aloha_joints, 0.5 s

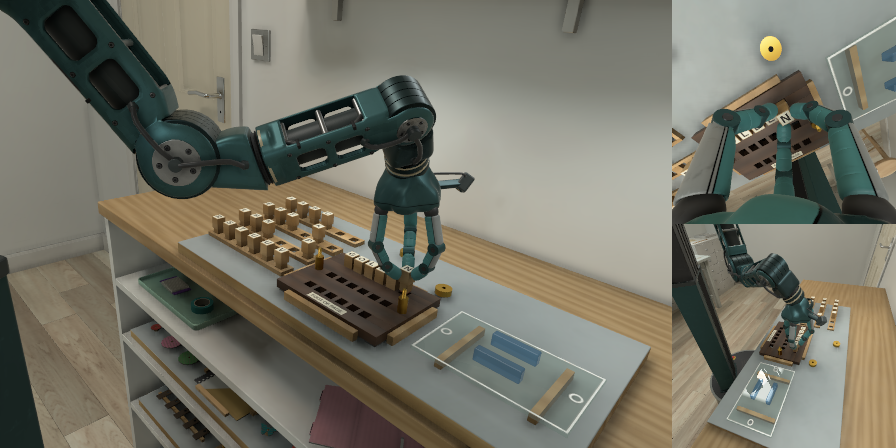R joints 75 29 82 32 -90 114, 252 -469 82, -7 -11 -99, -99 10 6, 18, tips 0 -18 152, 15 9 152, -15 8 153. Torso joints 752. Base. Camera -396 -437 402, 92 11 -37, 14 -99 6
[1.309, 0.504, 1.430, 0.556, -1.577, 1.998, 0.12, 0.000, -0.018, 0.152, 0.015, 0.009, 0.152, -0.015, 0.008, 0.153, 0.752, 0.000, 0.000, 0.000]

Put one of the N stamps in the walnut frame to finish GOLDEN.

[1.309, 0.495, 1.385, 0.557, -1.532, 1.969, 0.02, 0.000, -0.012, 0.150, 0.010, 0.005, 0.150, -0.009, 0.003, 0.149, 0.752, 0.000, 0.000, 0.000]
